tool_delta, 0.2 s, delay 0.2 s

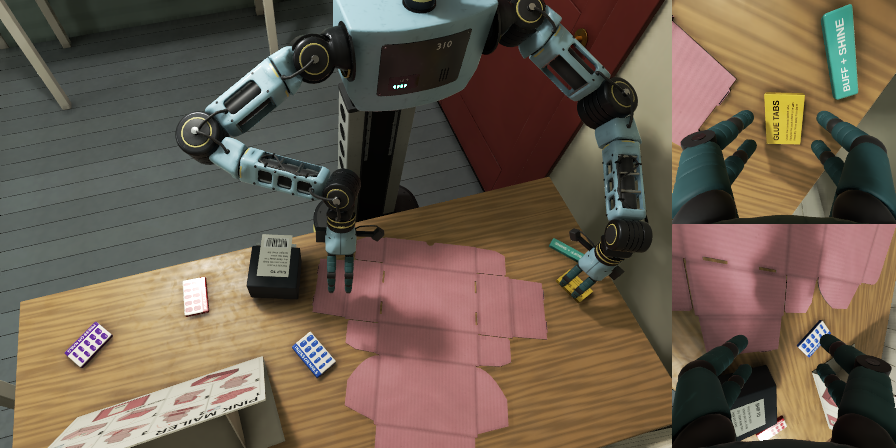R 14 999 450, -1 92 -40, -2 -40 -92, 75, tips 19 -45 131, 19 45 132, -19 46 132, -19 -46 132. L 608 1094 476, 0 100 -1, 81 0 59, 65, tips 19 42 132, 19 -40 132, -19 -40 132, -19 40 131. Base. Camera 1140, 0 87 50, 100 0 0

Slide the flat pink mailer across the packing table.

R500500500500500500501t500500500i500501500m500500500r500500500 L515423449519493464510t500504500i500494500m500495500r500505500 B500500500
